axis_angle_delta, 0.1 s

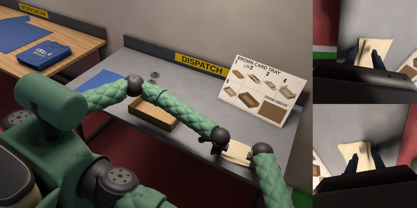R 680 -589 27, 42 5 -91, -90 -10 -43, 42. L 660 -410 27, 42 5 -91, 90 11 42, 42. Base. Camera -215 -585 1054, 64 41 -65, 55 -83 2

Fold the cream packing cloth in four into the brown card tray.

right position: -0.4 0.0 0.2
left position: -0.3 -0.1 0.2
base: 0.0 0.0 0.0
